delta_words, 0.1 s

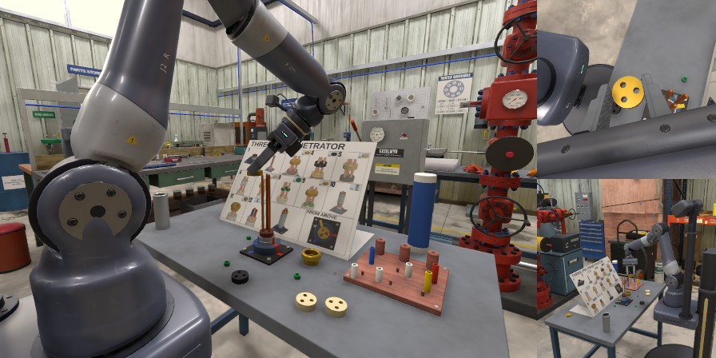R -31 78 582, -69 72 10, 15 0 99, 37. Base. Camera 319, 0 18 98, 100 1 0

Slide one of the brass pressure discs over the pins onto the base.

R right 20 up 4 near 2 ccw 6 tipleft 1 close 6 B500500500
